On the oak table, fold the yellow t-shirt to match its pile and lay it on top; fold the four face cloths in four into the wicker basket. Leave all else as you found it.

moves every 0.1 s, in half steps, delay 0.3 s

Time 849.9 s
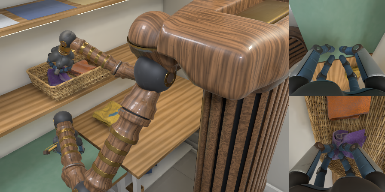C533 R373677598456579543491544410012t500484679i515505677m496516678r484493678e497659540 L399749502489597523401489497028t500524679i524500679m500476679r476500679e450684390

R486504518496500496500t500516491i480495487m504478487r521507487
R488508518496500496500t500519488i475495483m504474483r525507483
R488508518496500496500t500522486i471495480m504470480r529507480
R490508516494500496500t500525484i467495476m504466476r533507476
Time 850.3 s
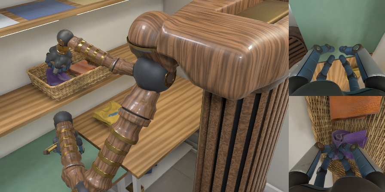C533 R369679602457581541492542410012t500484678i515505677m496516678r484493678e494654542 L398749502489597523401489497028t500524679i524500679m500476679r476500679e450684390

R492508514494500494500t500527481i464495472m504462472r537507472
R492510512494500494500t500530479i460495468m504459468r540507468
R494508510494500494500
R498508508494498494500
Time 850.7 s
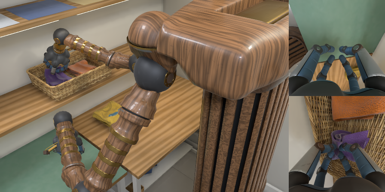C533 R365681606461584538493539408012t500485678i515505678m496516678r484493678e490645546 L398749502489597523401489497028t500524679i524500679m500476679r476500679e450684390

R498506506494498496500t500529479
R500506506494500496500t500528480i463495470m504461470r537506471
R504504504496500496500t500525483i466495474m504464474r534506475
Rt500520487i473495481m504471481r527506482
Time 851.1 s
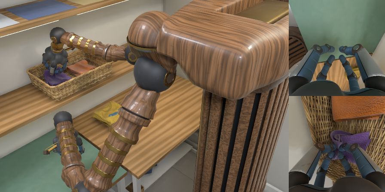C533 R363684608465587534495535406011t500485678i515505677m496516678r484494677e487633550 L398749502489597523401489497028t500524679i524500679m500476679r476500679e450684390

Rt500515491i479495487m504478487r521506487
hold
Rt500519489i475495483m504473483r525507484
Rt500522486i471495479m504469479r529507480
